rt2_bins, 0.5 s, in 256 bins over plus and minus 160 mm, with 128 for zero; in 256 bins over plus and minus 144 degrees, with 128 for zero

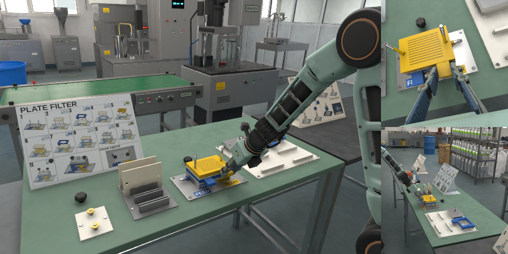R 542 -75 67, 57 -6 -82, -10 -100 0, 31. Base. Camera -54 510 577, 76 -52 -39, -56 -83 2

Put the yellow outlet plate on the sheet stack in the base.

0 129 128 127 128 128 128 171 128 128 128
